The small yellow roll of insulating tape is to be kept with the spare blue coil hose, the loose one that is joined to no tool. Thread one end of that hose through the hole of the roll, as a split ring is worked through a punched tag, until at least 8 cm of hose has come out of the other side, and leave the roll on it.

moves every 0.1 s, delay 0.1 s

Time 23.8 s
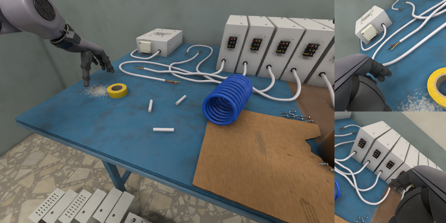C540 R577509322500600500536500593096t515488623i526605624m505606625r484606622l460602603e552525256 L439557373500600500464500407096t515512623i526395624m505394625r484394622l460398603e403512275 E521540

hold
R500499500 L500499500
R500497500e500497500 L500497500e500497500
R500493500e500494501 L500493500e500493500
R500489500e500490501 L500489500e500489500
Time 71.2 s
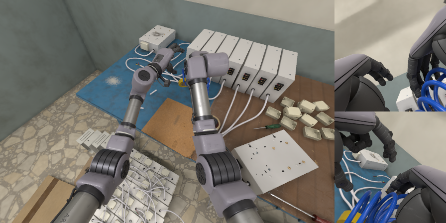C555 R529611394495594533492466594070t515504624i524589625m505588625r486581622l465580609e531601280 L507601400554560559479577440081t515501624i525406626m505406625r489460566l473462559e454615285 E506554

L464477484500502504500
R499495499 L463475486499503506500
R495485498500499500500 L464475491499504509500
R491480499500496500500 L466475494500505511500
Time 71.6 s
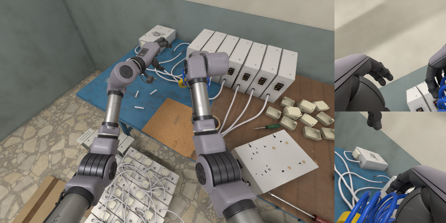C555 R528608393495594533491466594070t515504624i524589625m505588625r486581622l465580609e531600280 L492592394551565556470575440081t515501624i525406626m505406625r489460566l473462559e443616286 E506554

R486488503498490501500 L473480496500505510500
R485499505496485502500 L482486497499503506500
R485505504496482503500 L492493499499501503500
R485505503497481504500 L498498500
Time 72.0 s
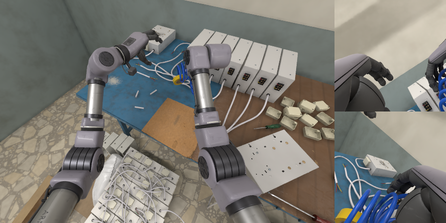C555 R522606395487595528475470592070t515504624i524589625m505587625r486581622l465580609e534593283 L484586392546570554460571442081t515501624i525406626m505406625r489460566l473462559e437612288 E506554

R485504501498482506500
R486501500499483507500m500498500
R486498499500483508500
R488498498502484509500
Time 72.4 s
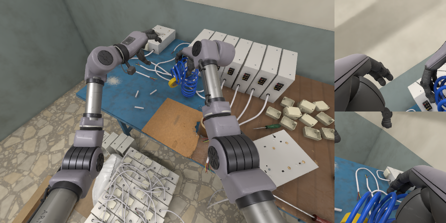C555 R515607394473594521455468584070t515504624i524589625m505588625r486581622l465580609e539584286 L484586392546571554460571442081t515501624i525406626m505406625r489460566l473462559e437612288 E506554

R488504497503486509500
R489517495502490508500
R490534494501495505500
R490548493500498502500
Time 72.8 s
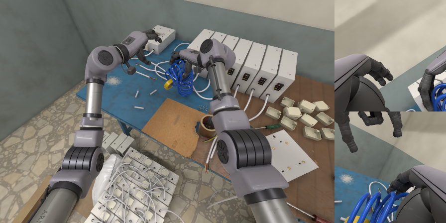C555 R509617392460590519447461575070t515504624i524589625m505588626r486581622l465580609e542585286 L484586392546571554460571442081t515501624i525406626m505406625r489460566l473462559e437612288 E506554

R489552492
R487549492
R485549490
R484543488
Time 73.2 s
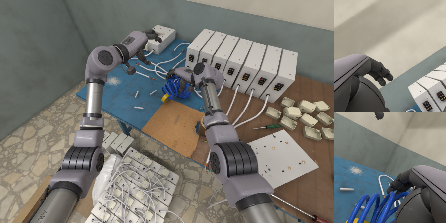C555 R504637388460590518447461575070t515504624i524588625m505588626r486581622l465580609e539597283 L484586392546571554460571442081t515501624i525406626m505406625r489460566l473462559e437612288 E506554

R485537488
R487527490
R490517493
R494511496
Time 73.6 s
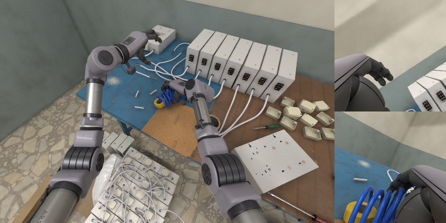C555 R499647384460590519447461575069t515504624i524588625m505588626r486581622l465580609e535605279 L484586392546571554460571442081t515501624i525406626m505406625r489460566l473462559e437612288 E506554

R497505498
hold
hold
Rt500504501i500498501m500498500r500501500l500501500
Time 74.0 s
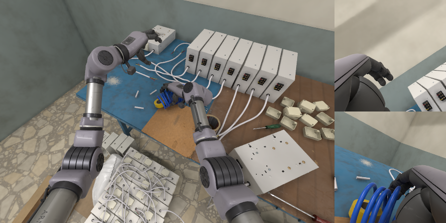C555 R498648384460590519447461575070t515504624i524589625m505588626r486581622l465580609e535606278 L484586392546571554460571442081t515501624i525406626m505406625r489460566l473462559e437612288 E506554

Rt500497501i500504501m500505500r499509501l499507499
Rt500488500i501512500m500514500r499517500l496517496
Rt500486499i501513499m500518500r498520499l496520494
Rt500488498i501510499
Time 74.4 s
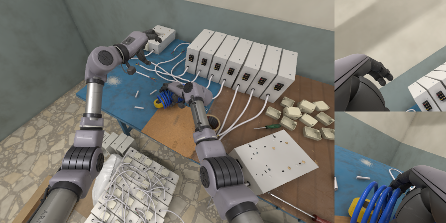C555 R498648384460590518447461575096t515491624i526602625m505603626r485599622l461599605e535606278 L484586392546571554460571442081t515501624i525406626m505406625r489460566l473462559e437612288 E506554

Rt500495499i501505499r499509499
Rr500505500
hold
hold
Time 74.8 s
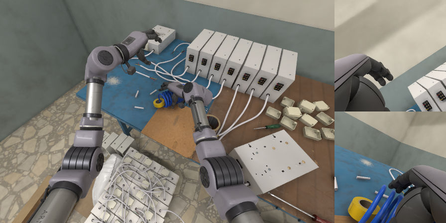C555 R498648384460590518447461575096t515488623i526602625m505606626r484606622l460602603e535606278 L484586392546571554460571442081t515501624i525406626m505406625r489460566l473462559e437612288 E506554

hold
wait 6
R500497499
R501489498500499500500
R503478495
